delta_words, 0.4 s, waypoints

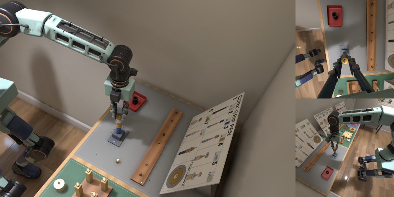R -27 806 636, 1 100 1, 96 -1 -30, 24. Base. Camera 963, 8 74 67, 99 -11 0

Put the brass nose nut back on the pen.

R down 4 away 1 tipaway 1 cw 54 tipleft 1 close 11 B500500500
